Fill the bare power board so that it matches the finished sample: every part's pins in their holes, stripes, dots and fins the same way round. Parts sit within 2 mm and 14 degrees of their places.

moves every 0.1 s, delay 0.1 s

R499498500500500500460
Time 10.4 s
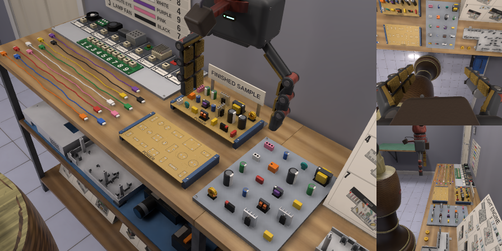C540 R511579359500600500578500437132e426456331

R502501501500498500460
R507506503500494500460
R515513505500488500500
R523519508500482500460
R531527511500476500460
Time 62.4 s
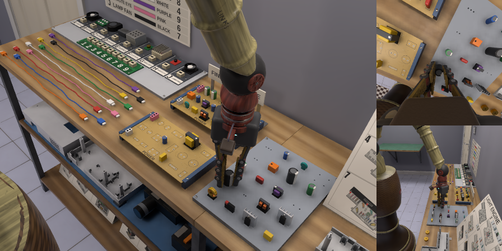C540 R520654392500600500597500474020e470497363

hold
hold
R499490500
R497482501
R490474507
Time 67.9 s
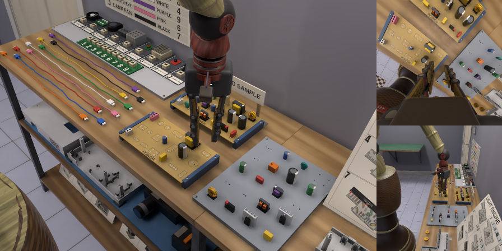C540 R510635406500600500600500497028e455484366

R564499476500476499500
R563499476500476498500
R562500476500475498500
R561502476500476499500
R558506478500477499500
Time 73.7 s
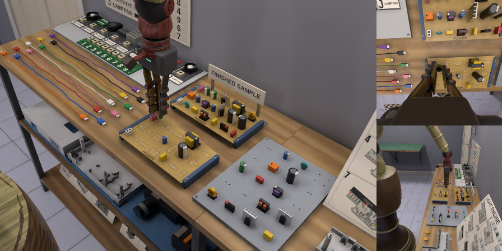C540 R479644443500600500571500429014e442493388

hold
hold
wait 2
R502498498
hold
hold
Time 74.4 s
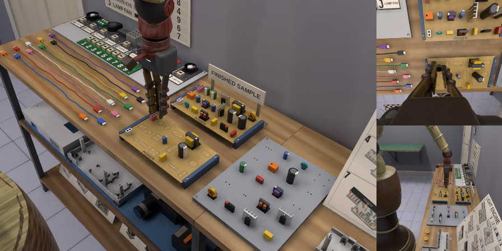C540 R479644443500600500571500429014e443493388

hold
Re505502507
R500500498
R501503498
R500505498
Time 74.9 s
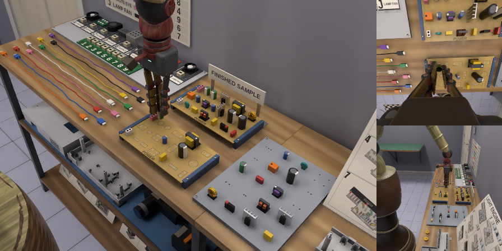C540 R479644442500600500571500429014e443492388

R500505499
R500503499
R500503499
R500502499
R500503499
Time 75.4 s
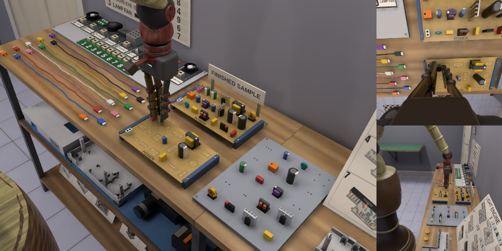C540 R479647442500600500571500429014e444494389

R500502499
R500502498
R500501498
hold
hold
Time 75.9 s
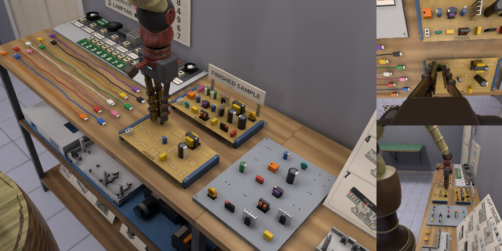C540 R479649442500600500571500429014e444495390

hold
hold
R500498499500500500510
R500498499500500500507
hold
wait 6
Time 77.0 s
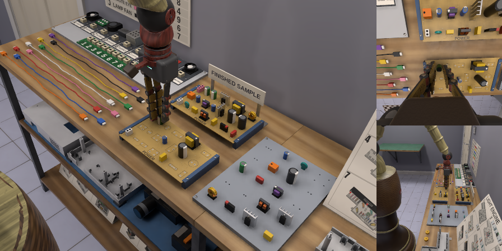C540 R479649442500600500571500429021e444495390

R500491498
R502484498500502500500
R513479494500508500500
R525481487500515500500
R540487481500522500500
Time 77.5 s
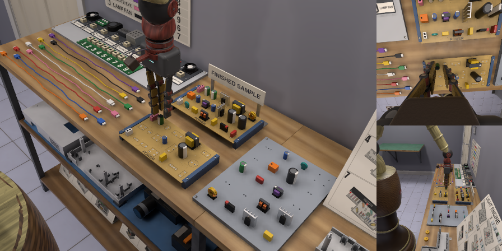C540 R482643441500600500566500425021e444492388

R549494477500525501494
R556498474500527500500
R558499473500528500500
R559498473500529499500
R559498472499529499500
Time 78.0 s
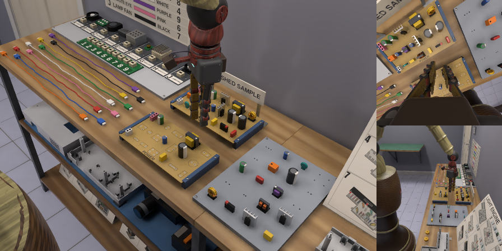C540 R508641429499600501525501403019e456494380

R559498472499529499500
R559499473500528499500
R558499473500528499500
R557499473500528499500
R556498474499528499500
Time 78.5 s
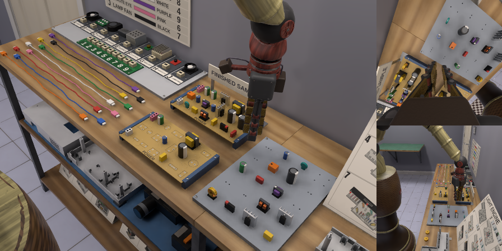C540 R538641415499600500475500403015e472501372

R552500475499526499500
R546502479500523499500
R538506482500520499500
R528510487500516499500
R519514491500512499500
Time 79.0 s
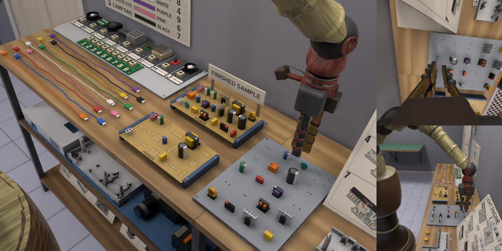C540 R562644404499600500438499421015e485512365

R510513495500509498500
R503510498500506498500
R499504500500503499500
hold
hold
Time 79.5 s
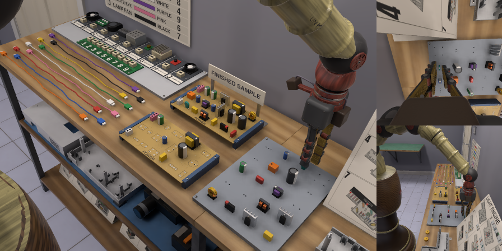C540 R567649402500600500429500429015e489518364

hold
hold
hold
R497498500
R497498501
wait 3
R499503499
R499508499
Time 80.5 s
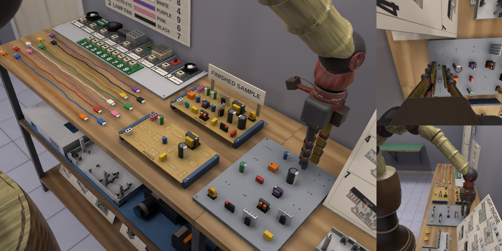C540 R566649402500600500429500429015e489518365

R498511499
R499509500500500499485
R499505500
R498503500
R498500499500500500500
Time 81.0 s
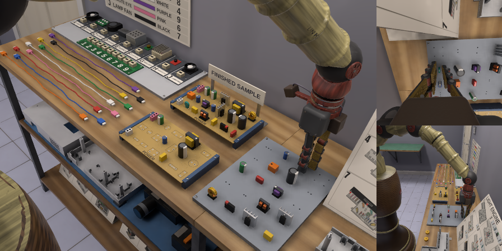C540 R566654402500600500429500429015e490521365

hold
hold
R499498500
hold
hold
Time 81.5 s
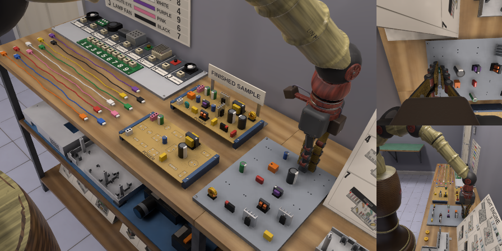C540 R566655402500600500429500429004e490522365

R499490500
R497482500
R492472501
R482468503
R467468508
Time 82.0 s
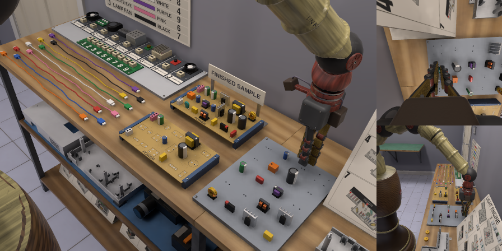C540 R565648402500600500429501429004e488517365

R452472511
R441481512
R438487513
R435494514
R435497514
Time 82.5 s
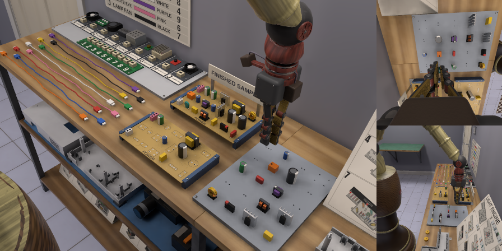C540 R539638408501600500429501429004e474499367

R435499514
R435499514
R435498514
R435498514
R435499514
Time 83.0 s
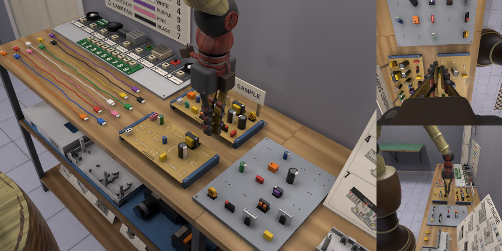C540 R506638416501600500429501429004e457488371

R436499513
R439500513
R442501512
R449506510
R458510509
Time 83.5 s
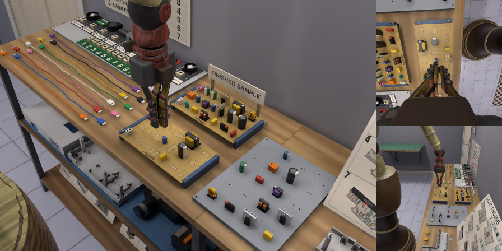C540 R476638424501600500429501429004e441483375

R470516506
R480519503500500501500
R491516501
R497511500
R500505499
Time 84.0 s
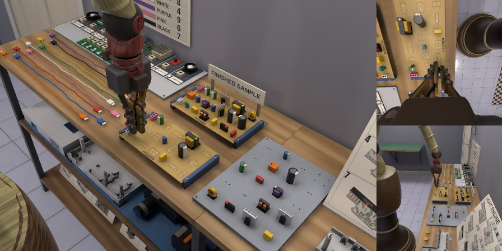C540 R464647427500600500429500429004e436486382

hold
hold
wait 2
R500499499
hold
R501499498
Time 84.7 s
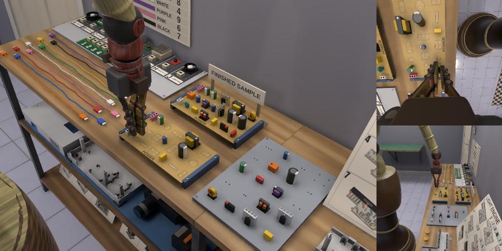C540 R464648426500600500429500429004e437487382

R502499498
hold
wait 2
R500499499
R500501498
R500504498
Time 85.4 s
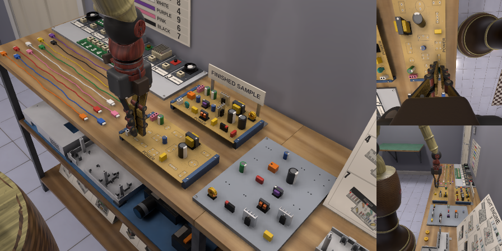C540 R464648426500600500429500429004e437488382

R500505498
R501504499
R501503499
R500503499
R499503499
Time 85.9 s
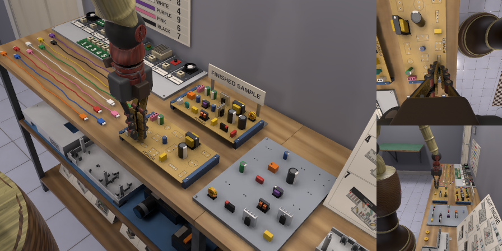C540 R465651426500600500429500429004e438489384

R500503499
R500498499
hold
hold
hold
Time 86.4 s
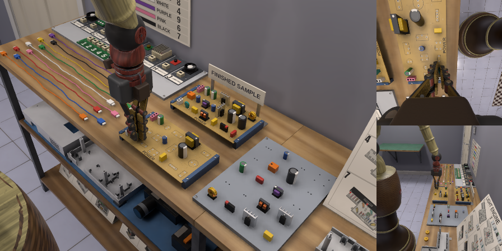C540 R464651426500600500429500429004e438490384

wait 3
R500499498
hold
R500499498
R500499498
R501499498
hold
R501499499
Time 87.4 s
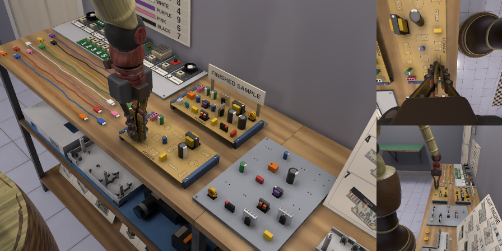C540 R464652426500600500429500429004e438490384

hold
R500499500
hold
R499498499
hold
R499498498
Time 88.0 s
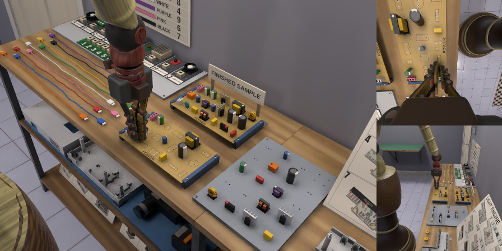C540 R464652426500600500429500429004e438490384

R500499497
R501499498
hold
R501500499
R501501499
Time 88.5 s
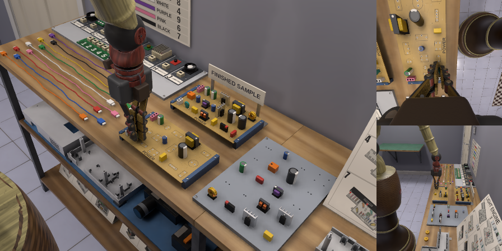C540 R464652426500600500429500429004e438490384

R500502499
R500501498
R500500498
hold
hold
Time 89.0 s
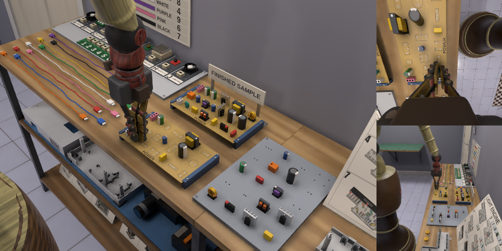C540 R464653426500600500429500429004e438491385

R500499498500500500510
R500499498500500500507
hold
R500498499
hold
R500498499
hold
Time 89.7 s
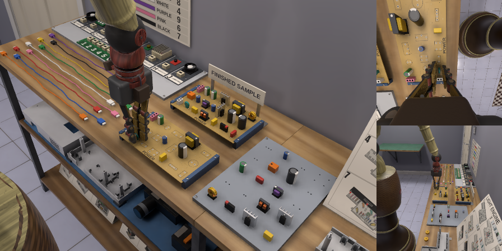C540 R464653426500600500429500429013e438491385

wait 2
R500491499
R501482498
R507473493
R514471486
R528479473
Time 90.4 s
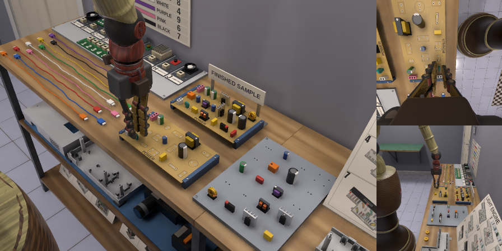C540 R465647425500600500429500429013e437487381

R540490462500500500506
R548497454
R551498452
R550499451
R550499452
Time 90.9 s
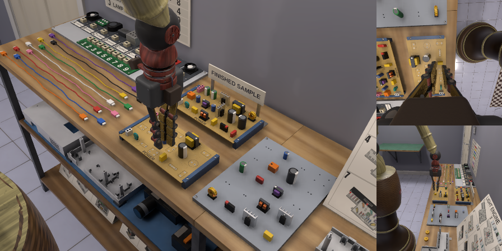C540 R485641407500600501429501429018e446482368

R550499452
R550499452
R549500453
R547500455
R542500460
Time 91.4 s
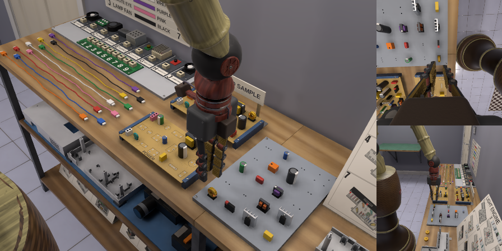C540 R509642383499600501429500429019e460484355

R536501466
R528504473
R521508479
R513510487
R506509494
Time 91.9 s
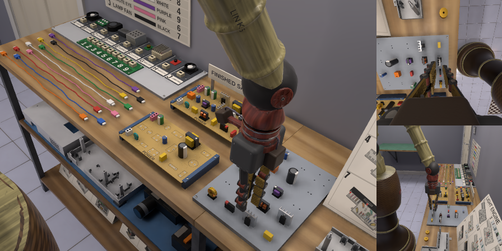C540 R527644367500600501429500429019e469489346

R501505498
hold
hold
hold
hold
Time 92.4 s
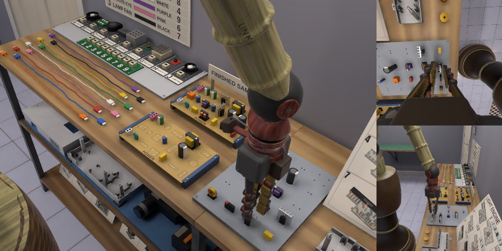C540 R529647365500600500429500429019e472491346

hold
hold
R498498501
hold
R498498501
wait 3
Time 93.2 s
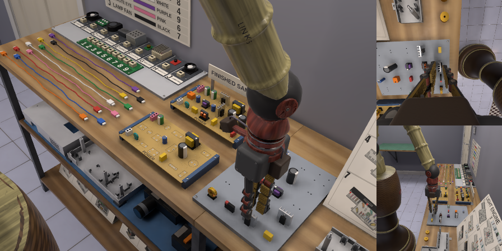C540 R528647365500600500429500429019e472491346

R499502499
R499507499500500500481
R499507499
R499504500
R499500500
hold
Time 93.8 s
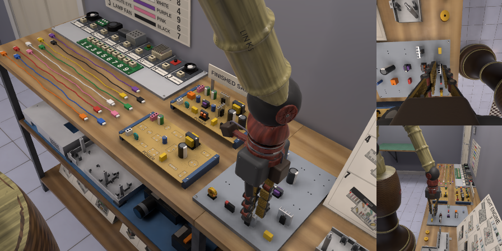C540 R529649365500600500429500429014e473493346

hold
hold
R499497500
R499491500
R498483500500499500500
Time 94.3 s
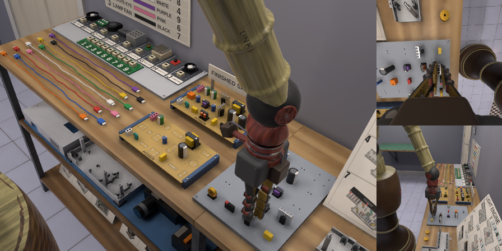C540 R528650365500600500429500429008e473493346

R495474504500490500500
R491468510500481500500
R483466521500473500500
R474468532500469500500
R466476541500465501500
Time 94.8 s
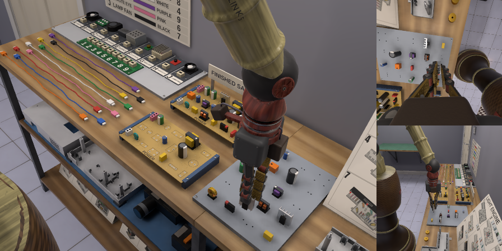C540 R525638369501600500447501415008e465485347

R462484546500464501500
R460492548500464501500
R460495549500463501500
R459497549501463501500
R459499549501463501500
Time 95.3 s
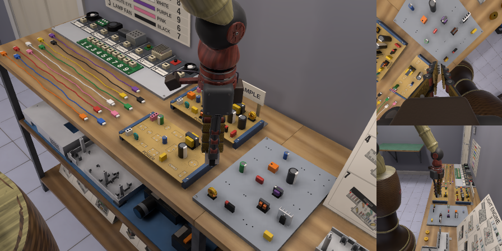C540 R507630392501600499507499400008e452479357

R461500546501465501500
R464501543501467501500
R471508535501472501500
R478517525501477501500
R488523513501486501500
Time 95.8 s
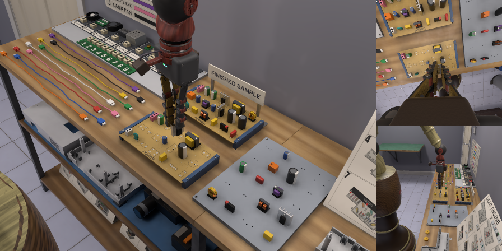C540 R489631415501600499562499421008e444480369

R497523504
R501519499
R500513497
R500505498
hold
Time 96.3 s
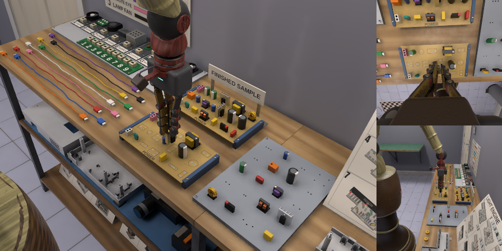C540 R486642419500600500571500429008e447486375

hold
hold
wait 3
R500499498
R501499498
hold
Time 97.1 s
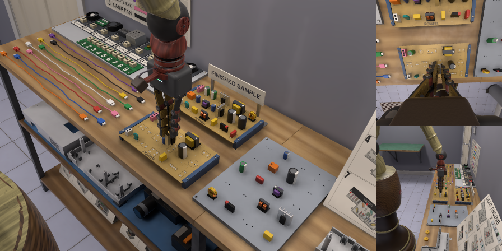C540 R487642419500600500571500429008e447486375

hold
hold
R499499499
R500502499
R500504499
R500505499
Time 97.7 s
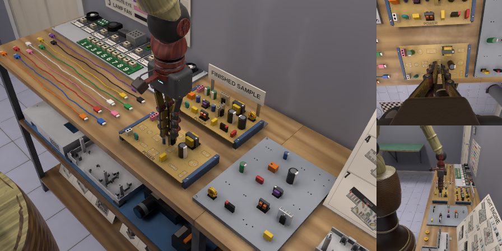C540 R487643419500600500571500429008e447487375

R500504499
R500503499
R500502499
R500502498
R500503498
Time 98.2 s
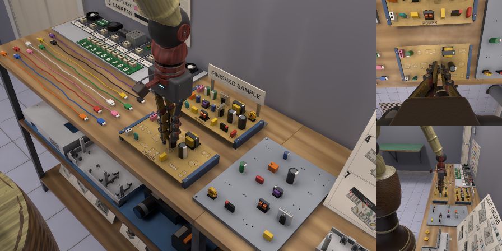C540 R487646419500600500571500429008e448489376

R500503499
R500502499
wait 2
R500498499500500500510
R500498499500500500507
hold
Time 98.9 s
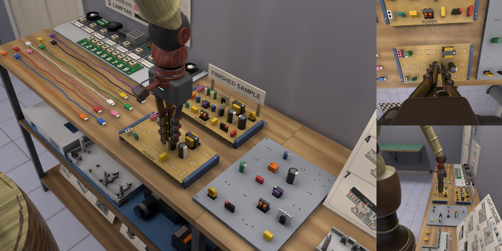C540 R487647419500600500571500429008e449490377

hold
hold
hold
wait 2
R499490499
R502482498500501500500
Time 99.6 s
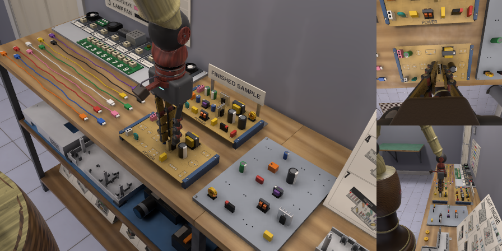C540 R487647419500600500571500429015e449490377

R513476494500503499500
R526478488500505500511
R542484482500507500500
R554491478500509500500
R559498476500509500500
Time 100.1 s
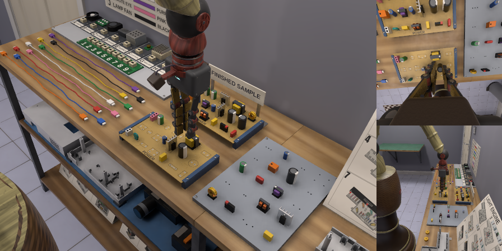C540 R499638413500600500565500424016e450485371

R558501476500509500500
R551506478500508500500
R543510481500507499500
R530516486499506499500
R520518491499504499500
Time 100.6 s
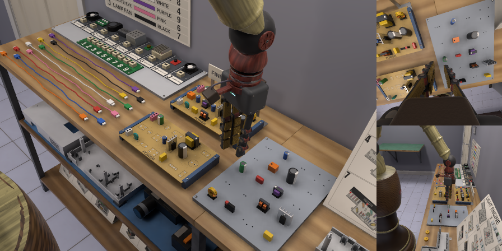C540 R525641403499600501553501415027e466492365

R510517496500503499500
R503512498500502498500
R499506499
R498501500500500499500
hold
